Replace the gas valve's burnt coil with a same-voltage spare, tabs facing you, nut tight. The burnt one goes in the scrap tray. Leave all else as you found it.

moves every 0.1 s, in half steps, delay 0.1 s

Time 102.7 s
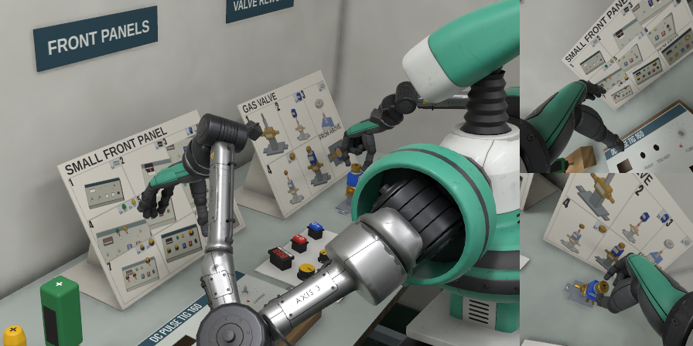C524 R567667640500600499423500564018t515524624i515571625m507544574r490540566l479539560e668611601 L471645515500600501578500438096t515512623i521394624m504394625r487393622l472396602e498646431

Rt500504500i500496500
Ri500496500
Rt500499500
Rt500504499
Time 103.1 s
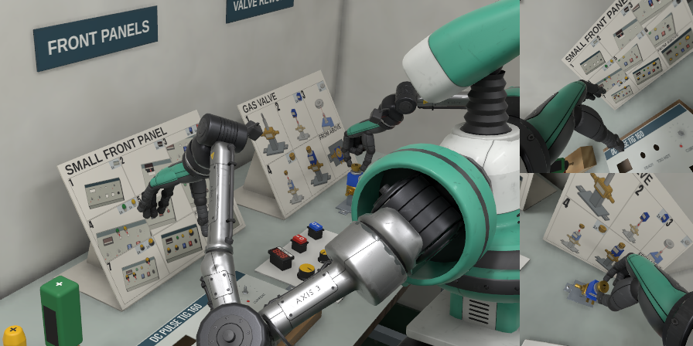C524 R567667639500600499423500564013t515527624i515565625m507544574r490540566l479539560e668611601 L471645515500600501578500438096t515512623i521394624m504394625r487393622l472396602e498646431

Rt501512497i501490497m500500498r500500498l500501498
R500500500500524500500t502519494i503484494m500500497r500500497l500500497
R500500500499562498500t502520494i503483494m500500497l501500497
R500500500499592498500t503520494i503483494m500500497r500500497l501500497
R497500499502604499500m500500497r500500497e434462538
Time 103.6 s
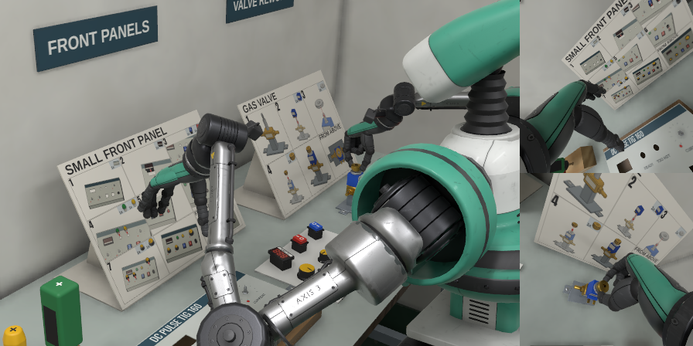C524 R568668640500600498443502582009t514529624i516564625m507544571r490540563l479539557e664609604 L471645515500600501578500438096t515512623i521394624m504394625r487393622l472396602e498646431

R498498501503608498500m500500497l500500498
R498498501503610498500t505519494m500500497r500500497l500500498
R498500501503610498500
R498498501501610497500m500500497r500500497l500501498e395472524
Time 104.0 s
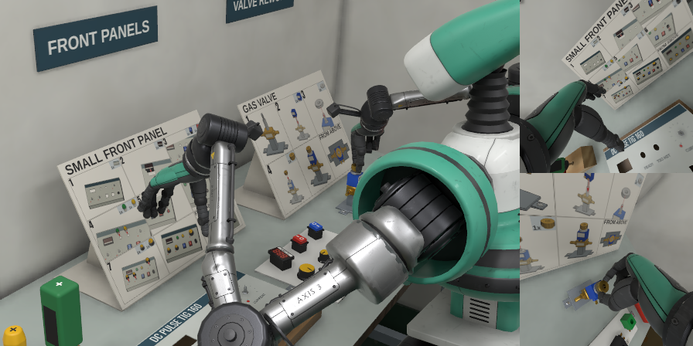C524 R568668639499600498507502600009t513529624i516563625m507544568r491540561l479539554e651603610 L471645515500600501578500438096t515512623i521394624m504394625r487393622l472396602e498646431

R498498501501610497500
R498498501501610497500m500500497r499501498l500501498
R498498501501610497500
R500500500501610497500e427502500
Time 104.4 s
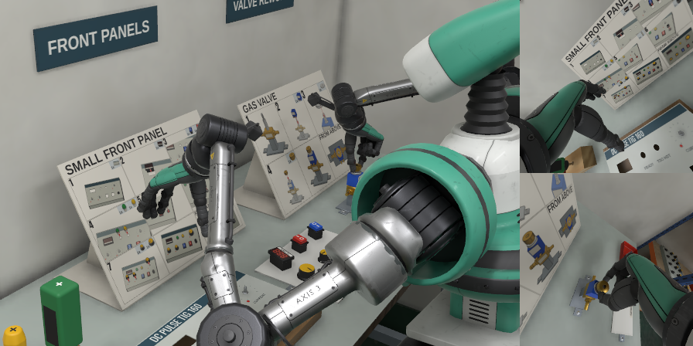C524 R568668639499600499581501559010t513529624i516564625m507544564r490540557l479540552e627601614 L471645515500600501578500438096t515512623i521394624m504394625r487393622l472396602e498646431

R500500500501610497500t506520494m500501499r500502499l500501499e432496496
R500498500501610497500
R500498500502610499500
R501498502502610499500
